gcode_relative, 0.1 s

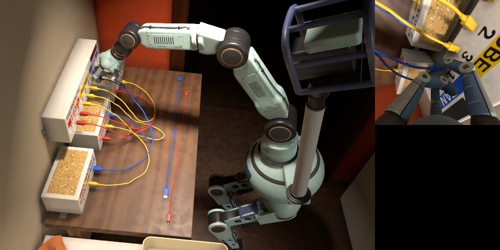R 668 -97 199, 54 -3 -84, 84 -6 54, 21, tips 0 29 103, 13 -2 141, -13 0 141. Base. Camera 345 938 1129, -2 -67 -74, -100 -5 7

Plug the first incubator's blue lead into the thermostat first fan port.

G91 G1 X0.0 Y0.0 Z0.0 A0.0 B0.0 C0.0 S5.9
